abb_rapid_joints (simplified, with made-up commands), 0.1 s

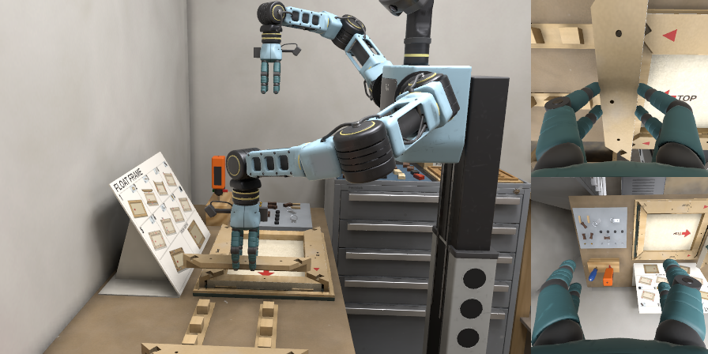R joints -27 134 49 99 -50 95 129, 431 -243 433, 0 0 -100, 0 100 0, 112, tips 19 -66 131, 19 66 131, -19 66 131, -19 -66 131. L joints 64 55 -83 101 -108 79 -44, 463 251 73, 0 1 -100, 0 -100 -1, 43, tips 18 28 130, 19 -31 131, -19 -31 131, -19 28 131. Torso joints 805. Base. Camera 365 1299 503, 5 -97 -22, -100 -5 1
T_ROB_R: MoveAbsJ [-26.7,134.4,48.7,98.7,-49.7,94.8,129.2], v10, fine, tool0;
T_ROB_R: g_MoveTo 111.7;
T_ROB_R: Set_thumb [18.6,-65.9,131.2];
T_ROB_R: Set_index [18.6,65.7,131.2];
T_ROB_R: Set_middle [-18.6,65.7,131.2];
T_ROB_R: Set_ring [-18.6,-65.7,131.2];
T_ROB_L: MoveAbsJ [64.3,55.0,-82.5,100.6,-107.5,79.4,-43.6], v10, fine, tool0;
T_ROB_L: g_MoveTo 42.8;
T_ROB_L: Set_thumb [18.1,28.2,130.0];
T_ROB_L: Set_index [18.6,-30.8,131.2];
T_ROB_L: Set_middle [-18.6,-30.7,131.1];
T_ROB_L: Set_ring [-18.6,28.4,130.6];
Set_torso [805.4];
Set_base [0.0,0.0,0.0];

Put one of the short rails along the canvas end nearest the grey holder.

T_ROB_R: MoveAbsJ [-26.7,134.3,48.7,98.8,-49.7,94.8,129.2], v10, fine, tool0;
T_ROB_L: MoveAbsJ [64.4,44.6,-83.2,101.1,-110.1,82.3,-33.1], v500, fine, tool0;
T_ROB_L: g_MoveTo 28.2;
T_ROB_L: Set_thumb [18.2,-0.8,119.0];
T_ROB_L: Set_index [18.6,16.2,107.2];
T_ROB_L: Set_middle [-18.6,15.3,107.1];
T_ROB_L: Set_ring [-18.6,-15.1,108.1];
